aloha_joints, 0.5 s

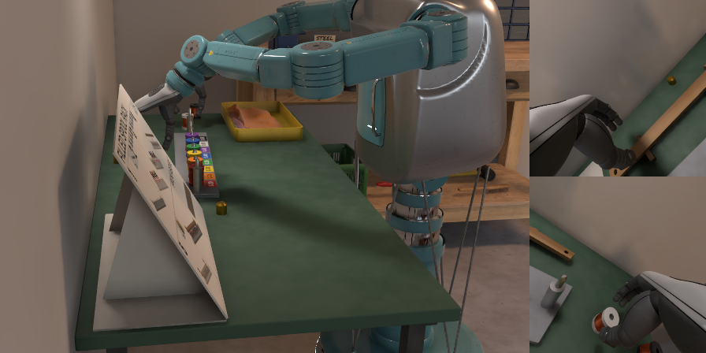R joints 80 67 -85 109 37 -64 76, 559 -367 55, 7 -2 -100, 94 -34 7, 49, tips 15 15 124, 22 79 125, 4 80 125. L joints 92 25 -86 78 51 -64 55, 671 109 105, 3 0 -100, -99 10 -3, 48, tips 15 -16 125, 22 -78 125, 4 -78 126. Torso joints 231. Base. Camera 691 1512 535, -18 -92 -34, -98 18 3
[1.612, 0.430, -1.498, 1.361, 0.887, -1.117, 0.966, 0.50, 0.015, -0.016, 0.125, 0.022, -0.078, 0.125, 0.004, -0.078, 0.126, 1.402, 1.170, -1.480, 1.908, 0.651, -1.125, 1.331, 0.51, 0.015, 0.015, 0.124, 0.022, 0.079, 0.125, 0.004, 0.080, 0.125, 0.231, 0.000, 0.000, 0.000]

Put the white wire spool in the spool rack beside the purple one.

[1.612, 0.429, -1.498, 1.360, 0.887, -1.117, 0.966, 0.50, 0.015, -0.016, 0.125, 0.022, -0.078, 0.125, 0.004, -0.078, 0.126, 1.394, 1.154, -1.532, 1.879, 0.608, -1.083, 1.373, 0.49, 0.015, 0.018, 0.124, 0.022, 0.076, 0.125, 0.004, 0.077, 0.125, 0.231, 0.000, 0.000, 0.000]
